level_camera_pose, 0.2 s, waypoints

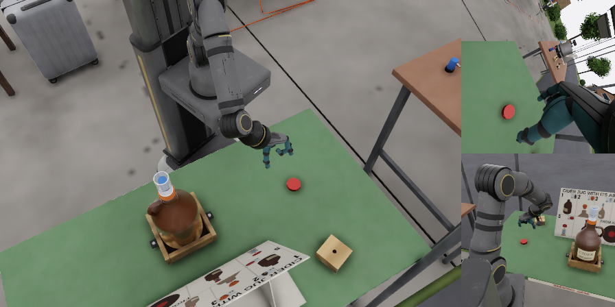R 93 918 578, 17 95 -27, 86 -1 51, 45, tips 13 0 105, 13 78 106, 5 37 62. Base. Camera 1066, -4 84 55, 100 5 0
R523729395517595473586499551045t500500500i500500500m500500500 B500500500

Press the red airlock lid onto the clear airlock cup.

R531743397519595475581499558045
